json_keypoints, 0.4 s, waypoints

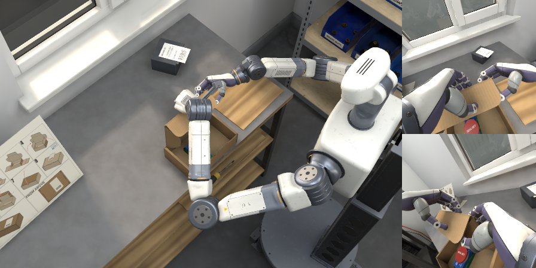R 555 75 989, -11 93 -36, 99 14 5, 42, tips 15 19 124, 21 76 125, 4 75 125, -13 74 122, -28 73 110. L 562 125 1022, -10 -36 -93, -99 17 4, 45, tips 15 -19 124, 20 -77 125, 4 -80 125, -13 -82 121, -28 -83 109. Base. Camera 8 929 2538, 27 -41 -87, -82 -57 1
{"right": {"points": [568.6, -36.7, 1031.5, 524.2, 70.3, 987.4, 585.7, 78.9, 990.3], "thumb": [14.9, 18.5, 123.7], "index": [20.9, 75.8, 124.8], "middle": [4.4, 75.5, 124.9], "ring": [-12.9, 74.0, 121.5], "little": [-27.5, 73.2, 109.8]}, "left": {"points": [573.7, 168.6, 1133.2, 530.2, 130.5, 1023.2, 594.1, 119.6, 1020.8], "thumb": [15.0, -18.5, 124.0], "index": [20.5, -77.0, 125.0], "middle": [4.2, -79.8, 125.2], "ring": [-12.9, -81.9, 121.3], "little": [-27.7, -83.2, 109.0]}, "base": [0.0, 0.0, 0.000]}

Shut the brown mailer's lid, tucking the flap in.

{"right": {"points": [571.4, -61.7, 1031.2, 515.2, 40.8, 986.4, 584.8, 55.7, 989.9], "thumb": [14.8, 13.4, 123.8], "index": [21.2, 79.2, 125.0], "middle": [4.3, 79.4, 125.3], "ring": [-12.9, 79.8, 121.6], "little": [-27.5, 82.0, 108.8]}, "left": {"points": [576.4, 167.5, 1125.2, 528.3, 130.2, 1015.2, 602.4, 117.6, 1012.8], "thumb": [15.2, -10.0, 124.6], "index": [21.5, -80.9, 125.2], "middle": [4.2, -80.3, 125.5], "ring": [-12.9, -81.7, 121.2], "little": [-27.7, -83.0, 109.0]}}
